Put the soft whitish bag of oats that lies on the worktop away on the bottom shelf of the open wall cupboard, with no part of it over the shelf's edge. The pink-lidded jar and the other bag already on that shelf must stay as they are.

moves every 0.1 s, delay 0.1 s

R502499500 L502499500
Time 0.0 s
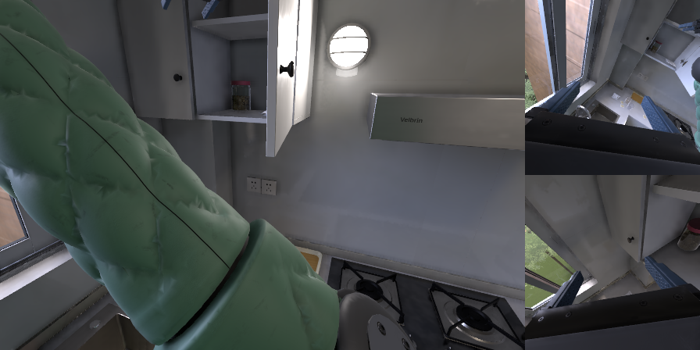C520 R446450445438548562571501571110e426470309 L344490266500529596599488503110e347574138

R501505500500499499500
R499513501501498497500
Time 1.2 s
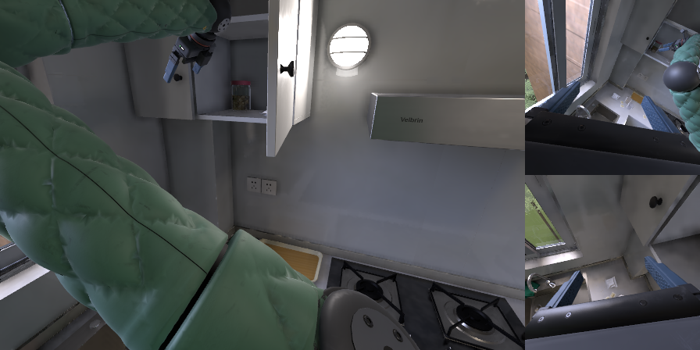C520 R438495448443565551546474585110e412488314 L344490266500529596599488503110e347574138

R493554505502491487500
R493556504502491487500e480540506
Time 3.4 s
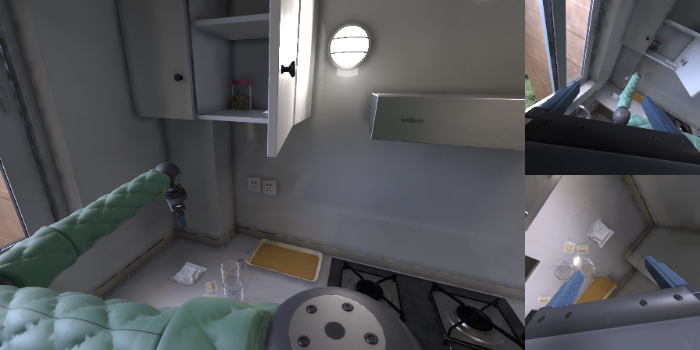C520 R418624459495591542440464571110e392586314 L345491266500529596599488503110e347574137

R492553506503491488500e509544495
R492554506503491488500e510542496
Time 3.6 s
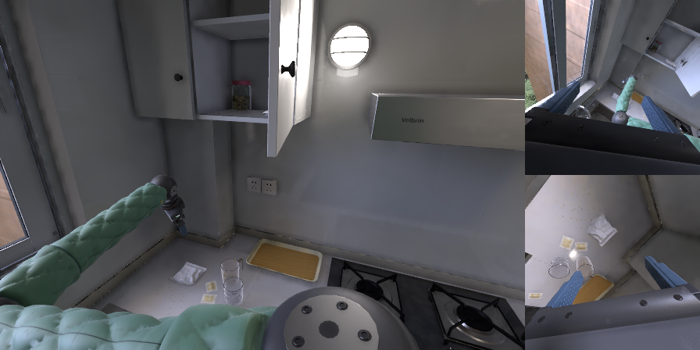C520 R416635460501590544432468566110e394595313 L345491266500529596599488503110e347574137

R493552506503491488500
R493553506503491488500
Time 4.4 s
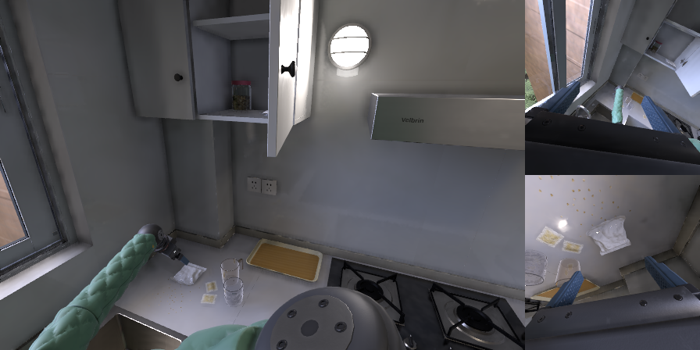C520 R409676465518583552411491545110e404623310 L345491266500529596599488503110e347573137

R495532504502494493500
R497524504501495494500
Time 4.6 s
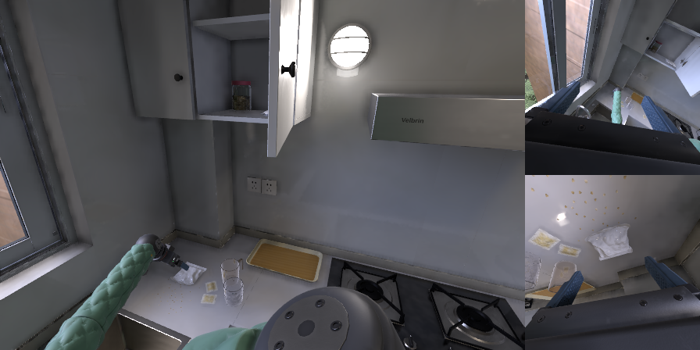C520 R407686466521581555409497540110e409631310 L345491266500529596599488503110e347574137

R499516502501496496500
hold
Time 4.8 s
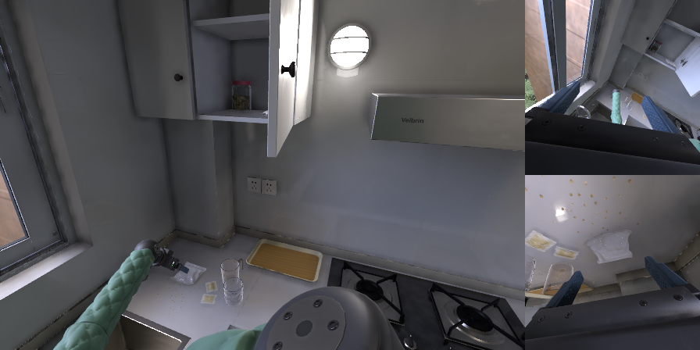C520 R407690466523580555408500538110e410632311 L345491266500529596599488503110e347574137

R500500500
hold
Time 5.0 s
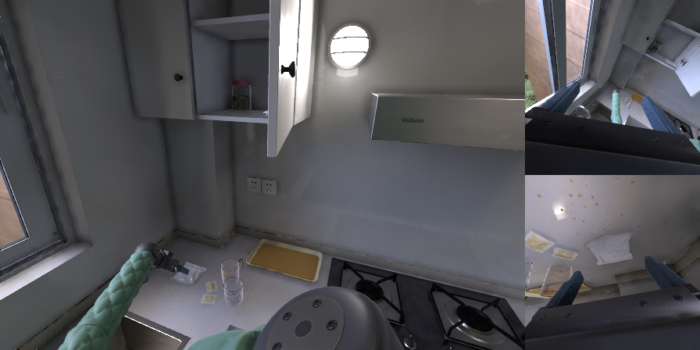C520 R406691466523580556407500537110e411634311 L345491266500529596599488503110e347574137

hold
hold
R502498500
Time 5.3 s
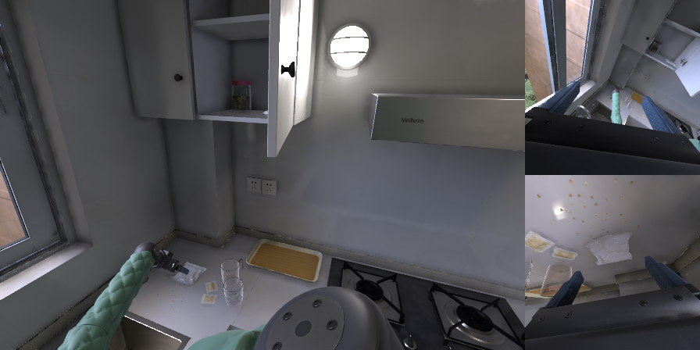C520 R406691466522580556407500537110e411634311 L344491266500529596599488503110e347574137

R503497501
hold
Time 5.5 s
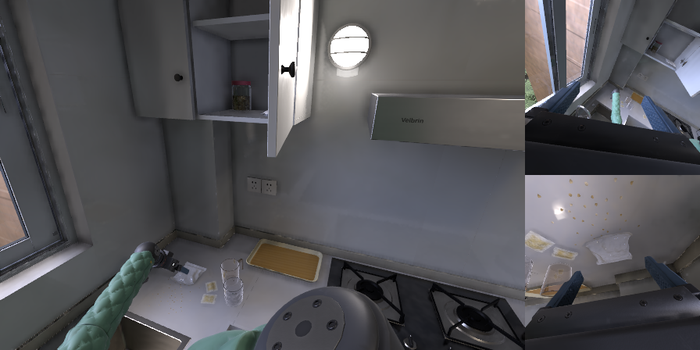C520 R406690466522580556407500537110e411634311 L344491266500529596599488503110e347574137

hold
hold
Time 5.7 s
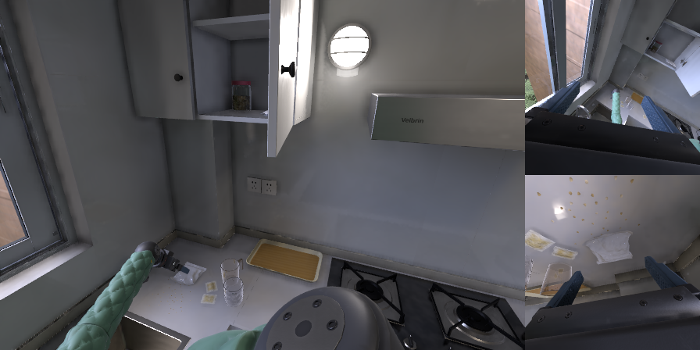C520 R407690467522580556407500537110e411634311 L344491266500529596599488503110e347574137

R505504507
R509510515
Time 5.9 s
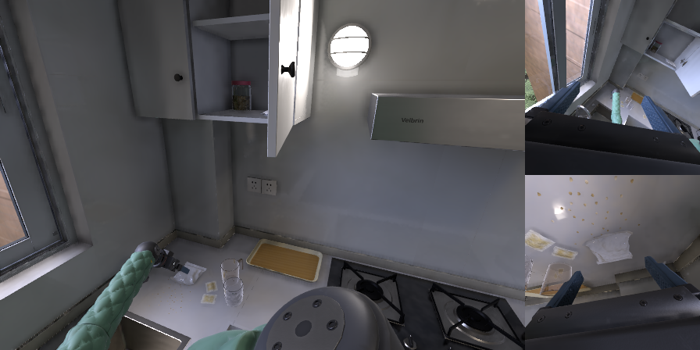C520 R407691468522580556407500537110e411634312 L344491266500529596599488503110e347574137

R514516524500499500500
R516521528499498500500
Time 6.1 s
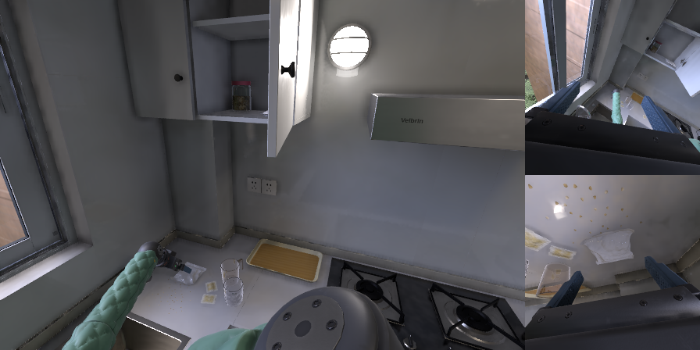C520 R409694472522580556407500537110e413636317 L344491266500529596599488503110e347574138

R515528526e518509533
R512534521500499501500e519511530
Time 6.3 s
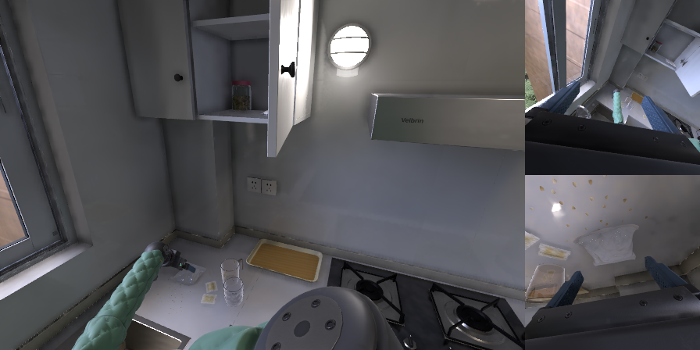C520 R412698476522580556407501536110e415636320 L344491266500529596599488503110e347574137

R507535513e519513523
R504530506e518512517
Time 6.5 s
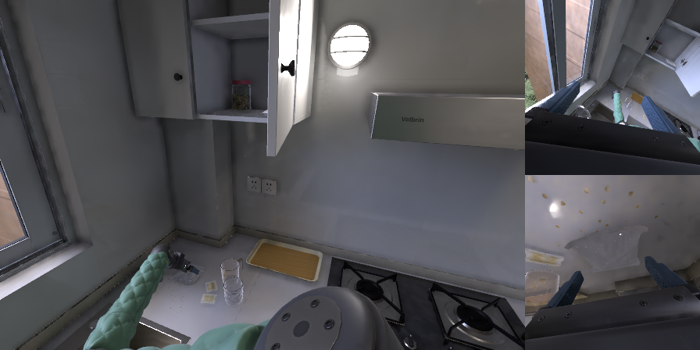C520 R413705480521580556406500535110e418638325 L344490266500529596599488503110e347574137

R502523502e514510514
R502516501e511507512
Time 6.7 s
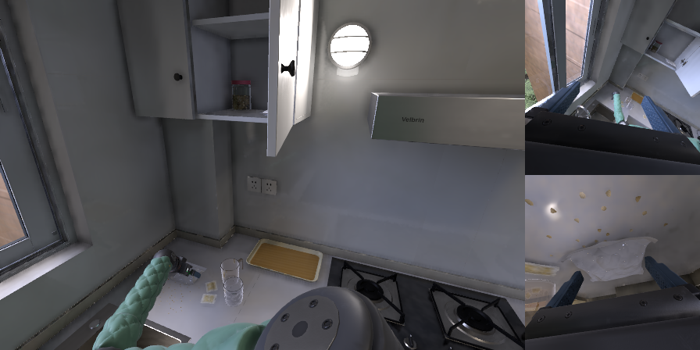C520 R414713481521580556406500535110e422642328 L344490266500529596599488503110e347574137

R502507501
hold
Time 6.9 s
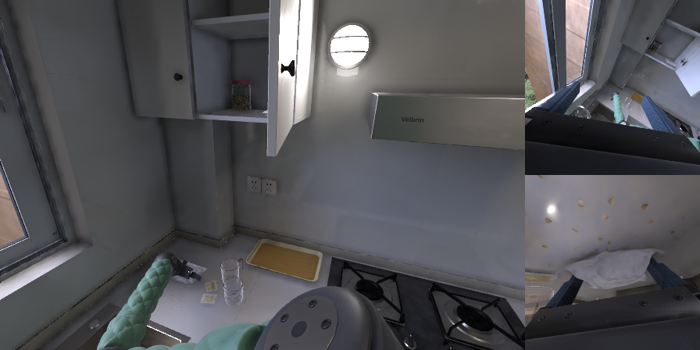C520 R414715482521580556406500535110e423642329 L344490266500529596599488503110e347574137

hold
R501500500500500500493
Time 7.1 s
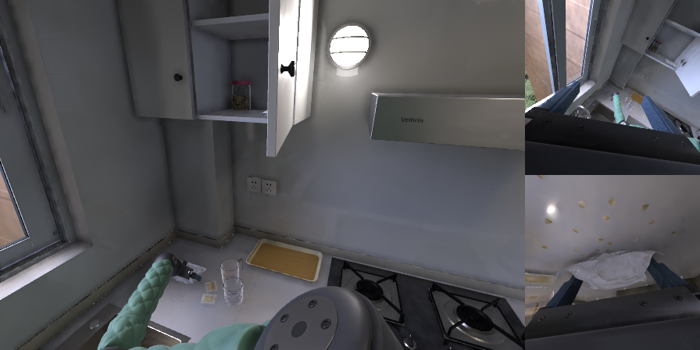C520 R414715482521580556406500535110e423642329 L344490266500529596599488503110e347574137

hold
hold
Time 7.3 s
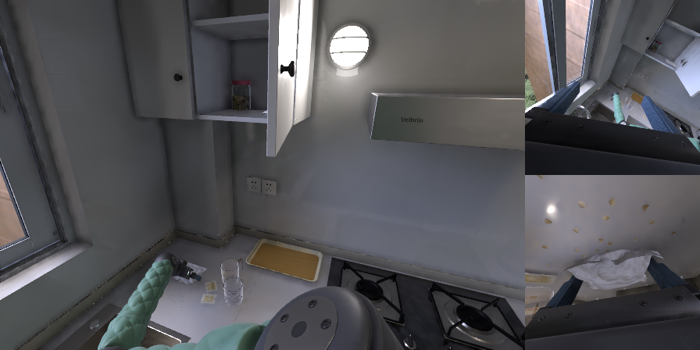C520 R414715482521580557406500535108e423642329 L344490266500529596599488503110e347574137

hold
R501500500500500500493
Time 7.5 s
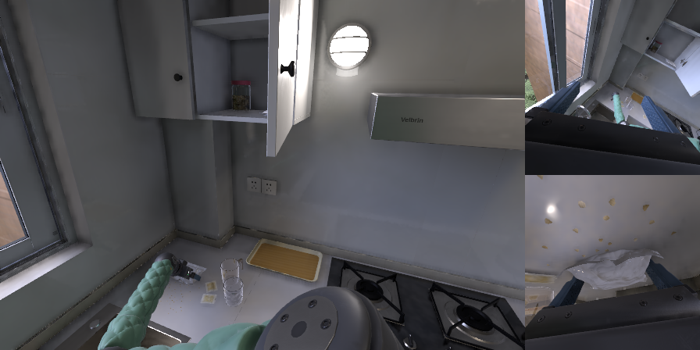C520 R414715482521580557406500535103e423642329 L344490266500529596599488503110e347574137

hold
R501500500500500500493
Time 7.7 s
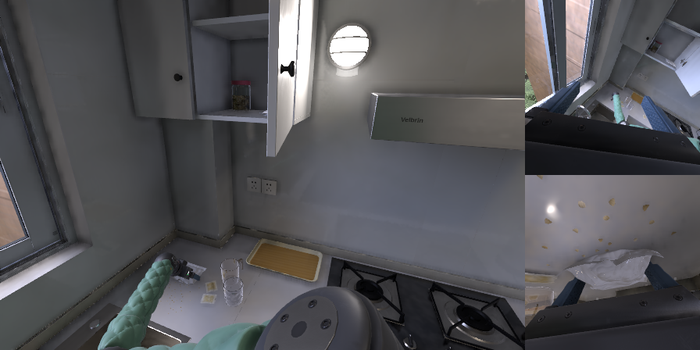C520 R414715482521580557406500535096e423642329 L344490266500529596599488503110e347574137

hold
R501500500500500500493
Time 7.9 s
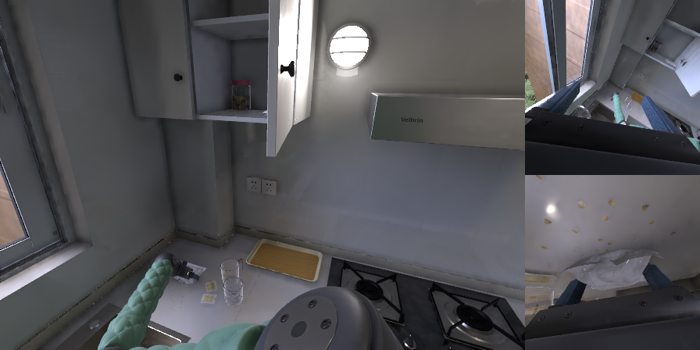C520 R414715482521580557406500535090e423642329 L344490266500529596599488503110e347574137

hold
R501500500499500500493
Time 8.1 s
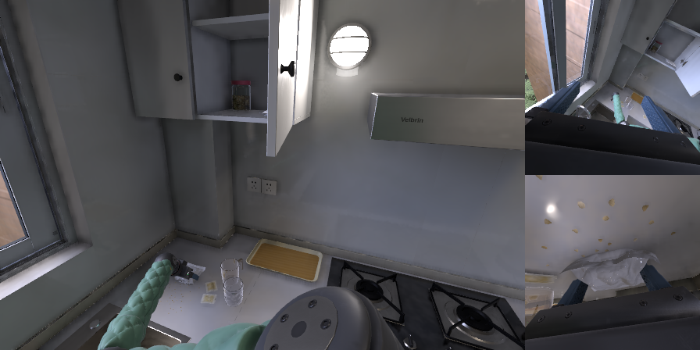C520 R414715482521580557406500535083e423642329 L344490266500529596599488503110e347574137

hold
R502500500500500500493
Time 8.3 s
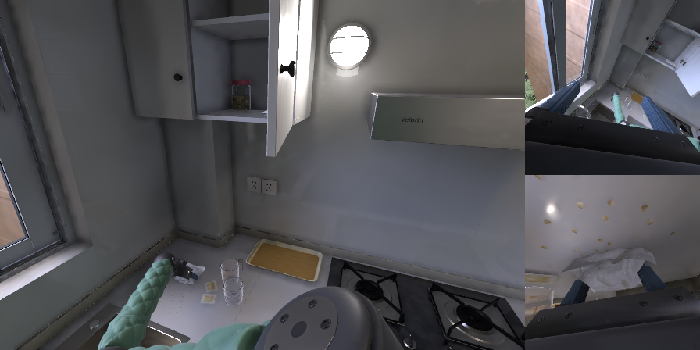C520 R414715482521580556406500535076e423642329 L344490266500529596599488503110e347574137

hold
R502500499500500500493
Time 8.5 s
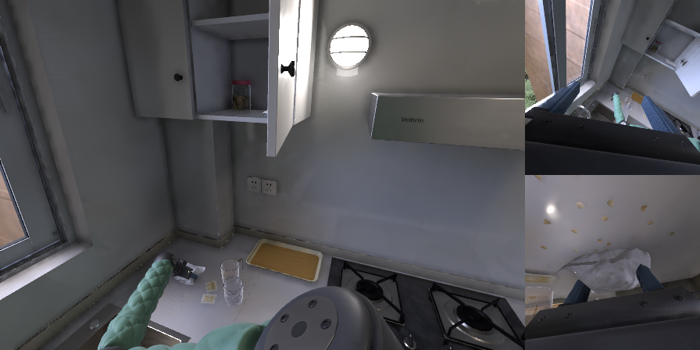C520 R414715482521580557406500535069e423642329 L344490266500529596599488503110e347574137

hold
R502500500499500500493
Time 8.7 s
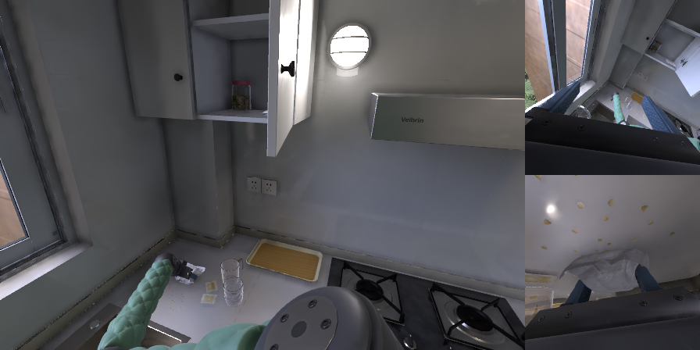C520 R414715482521580557406500535066e423642329 L344490266500529596599488503110e347574137

hold
R502499500500500500500
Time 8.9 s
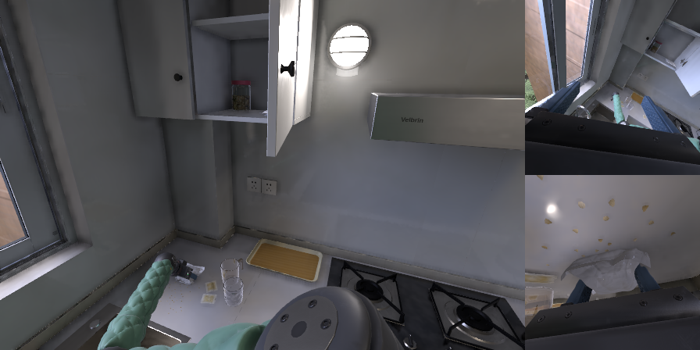C520 R414715482521580556406500535064e423642329 L344490266500529596599488503110e347574137

R501494500
R501487500500500500493
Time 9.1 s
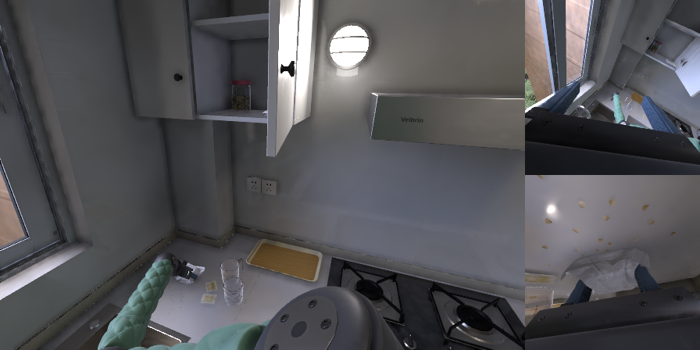C520 R414715482521580557406500535064e423642329 L344490266500529596599488503110e347574137

R502478500500500500504
R503471499
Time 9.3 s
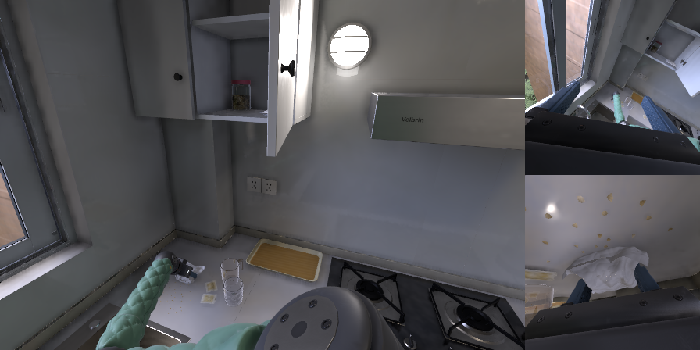C520 R414711482521580556406500535064e422641328 L344490266500529596599488503110e347573137

R506464497
R508462496e490487498
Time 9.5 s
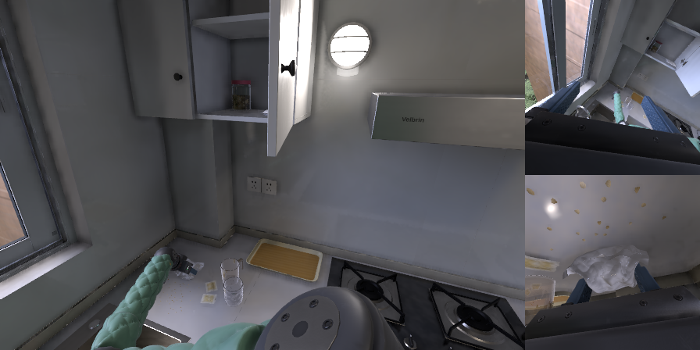C520 R415704481521580557406500535064e420639326 L345490266500529596599488503110e347573137

R508464496
R506469498
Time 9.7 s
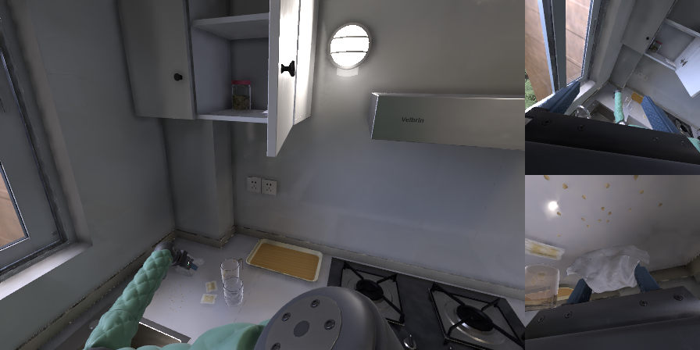C520 R416697481521580557406500535064e417636325 L345491266500529596599488503110e347574137

R505482499
hold
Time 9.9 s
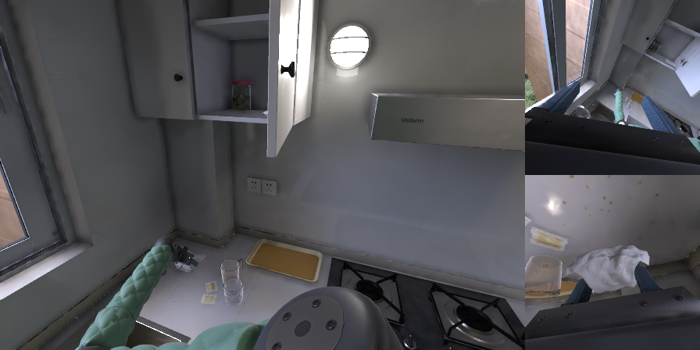C520 R417693481521580556406500535064e416635325 L344491266500529596599488503110e347574137

hold
hold
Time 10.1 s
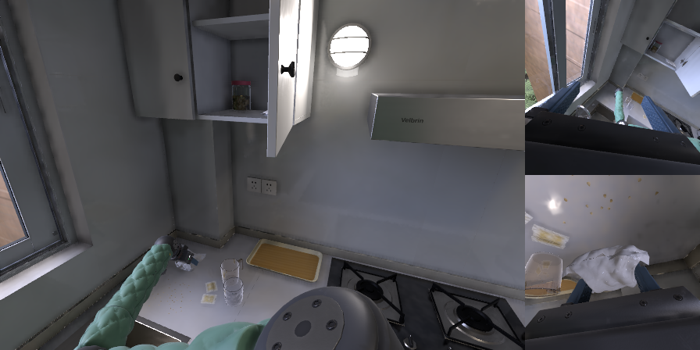C520 R417693481521580557406500535064e416635324 L344491266500529596599488503110e347574137

hold
hold
hold
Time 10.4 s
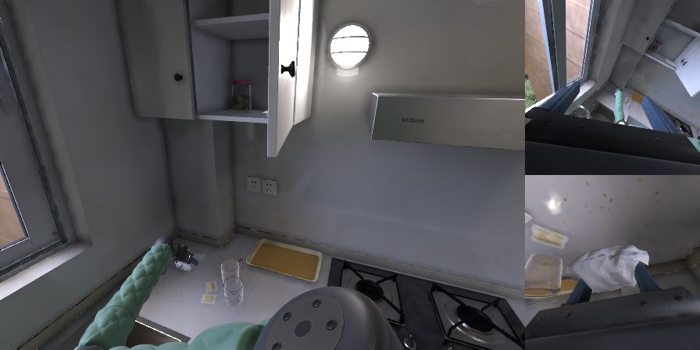C520 R417693481521580556406500535064e416635324 L345491266500529596599488503110e347574137

hold
hold
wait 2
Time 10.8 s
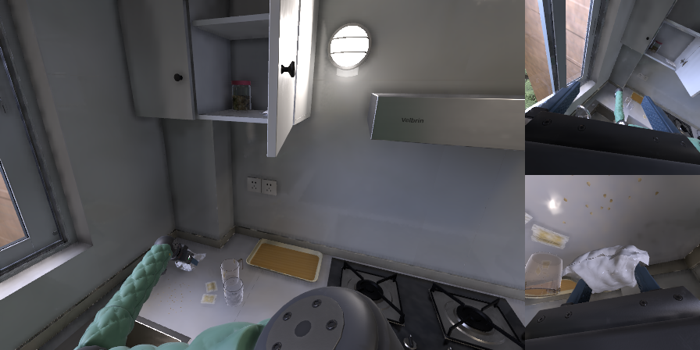C520 R417693481521580556406500535064e416635324 L344491266500529596599488503110e347574137

hold
hold
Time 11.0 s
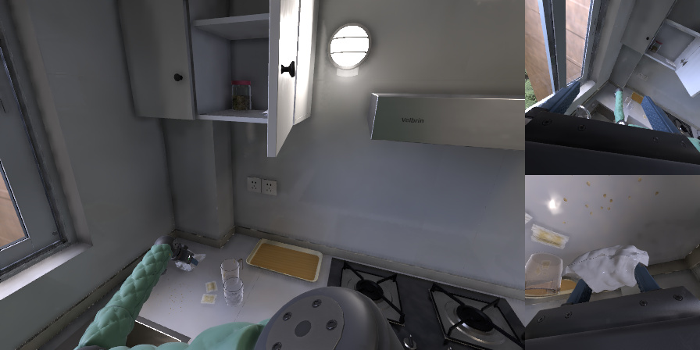C520 R417693481521580556406500535063e416635324 L344491266500529596599488503110e347574137

hold
hold
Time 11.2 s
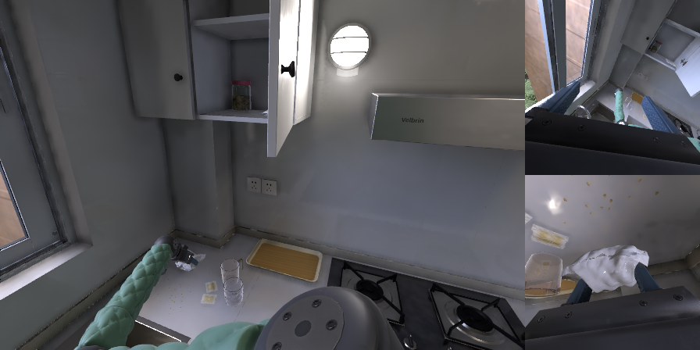C520 R417693481521580556406500535063e416635324 L344491266500529596599488503110e347574137

hold
hold
hold
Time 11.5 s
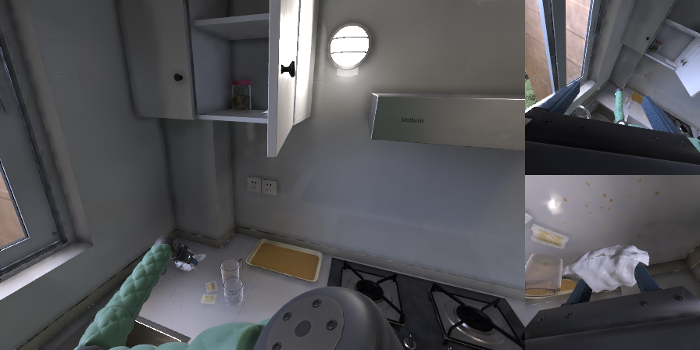C520 R417693481521580557406500535064e416635324 L344491266500529596599488503110e347574137

hold
hold
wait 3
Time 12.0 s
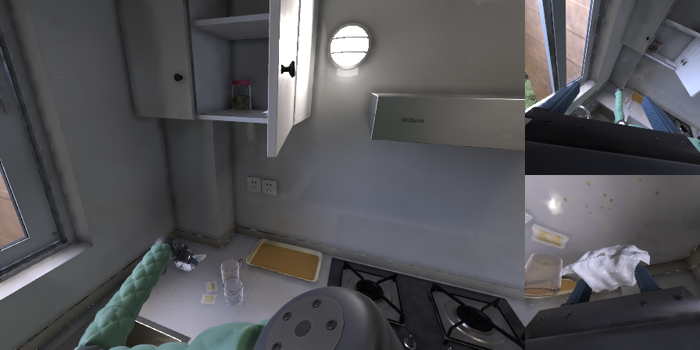C520 R417693481521580556406501535064e416635324 L344491266500529596599488503110e347574137

hold
hold
hold
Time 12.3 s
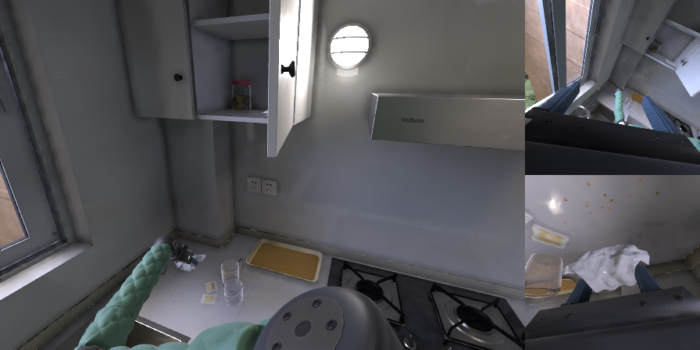C520 R417693481521580556406501535064e416635324 L344491266500529596599488503110e347574137

hold
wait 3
R501496499
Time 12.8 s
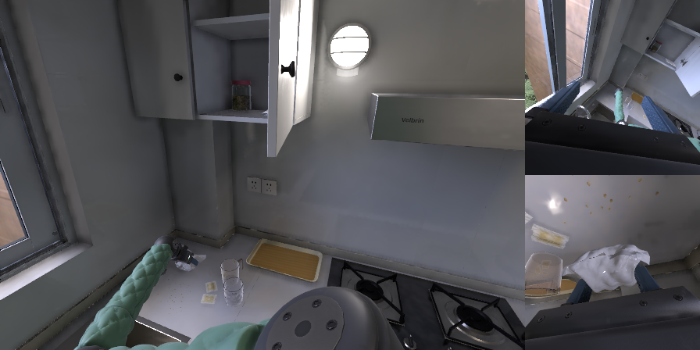C520 R417693481521580556406500535064e416635324 L344491266500529596599488503110e347574137

R503487498
R506477498
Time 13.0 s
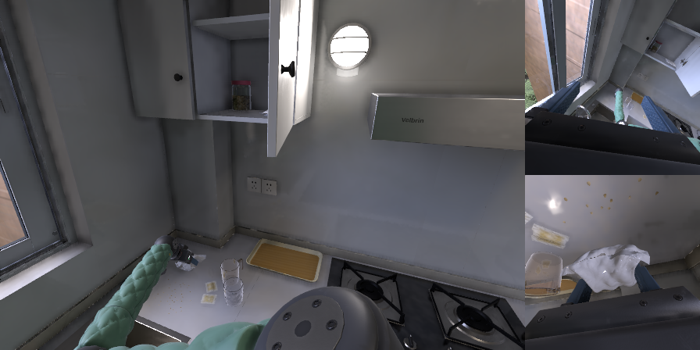C520 R417693481521580556406500535064e416635324 L344491266500529596599488503110e347574137

R508466497
R510458496501501500500e490486498
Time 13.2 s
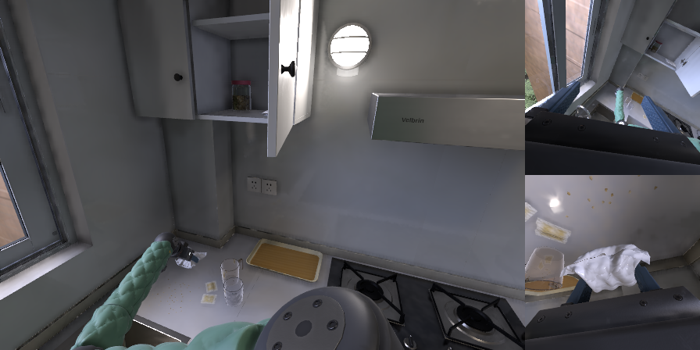C520 R419688480521580556406500535064e415634323 L345491266500529596599488503110e347574137

R512450495e488483497
R514445495e488481498
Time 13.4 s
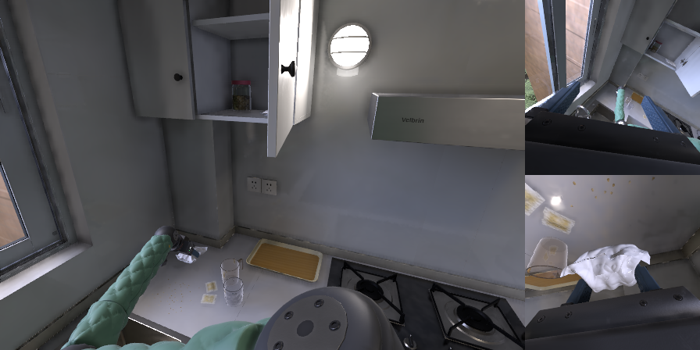C520 R421676479521579557406500535064e411629321 L345491266500529596599488503110e347574137

R514443495501501500500e489481499
R514442495e489480500
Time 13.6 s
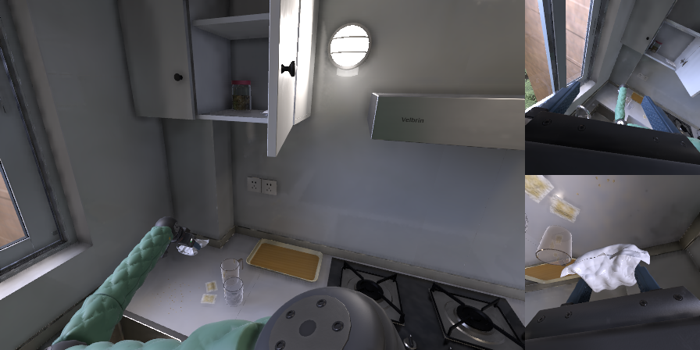C520 R424664478521579557406500535064e408624321 L345491266500529596599488503110e347574137

R514443495501500500500e490480501
R514442495501500500500e490479502
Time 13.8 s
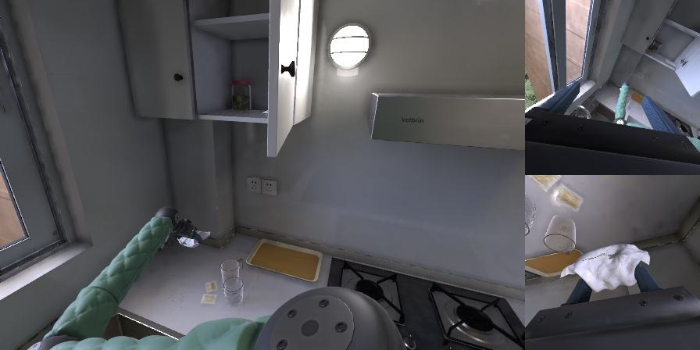C520 R426653477521579558406500535064e405620320 L344491266500529596599488503110e347574137

R515442495e491478503
R515441495501501500500e491477504
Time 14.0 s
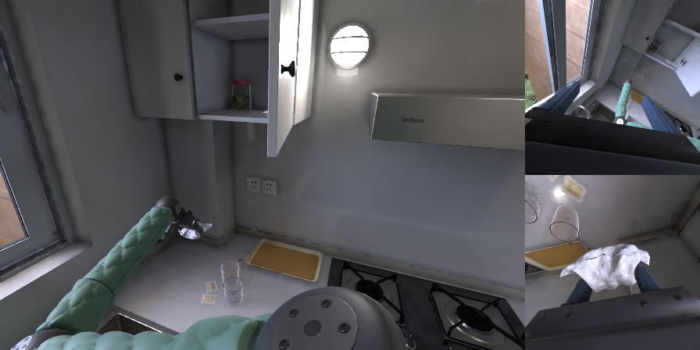C520 R428644476522578558406500535064e404618320 L345491266500529596599488503110e347573137

R514441495e492477505
R514441495501500500500e492477505
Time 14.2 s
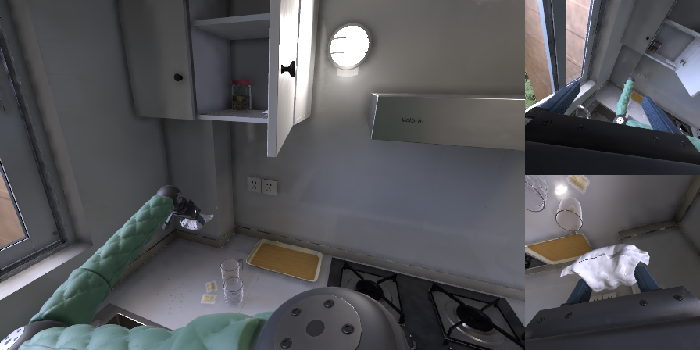C520 R432630475522578558407500536064e401610321 L345491266500529596599488503110e347574137

R515440495501500500500e493475506
R515441495501500500500e494476507
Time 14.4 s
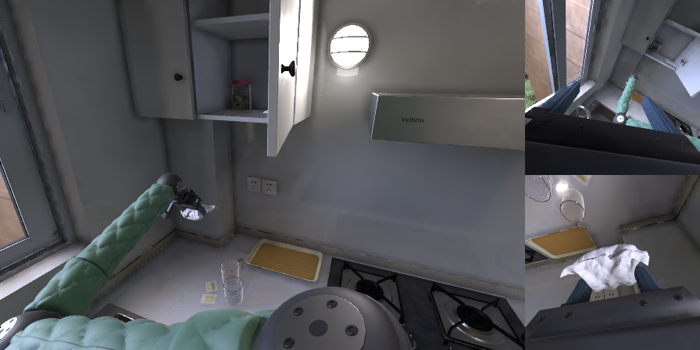C520 R434618474522578559406500535064e400604322 L344490266500529596599488503110e347573137

R514441496e494475506
R514443495501500500500e495474508
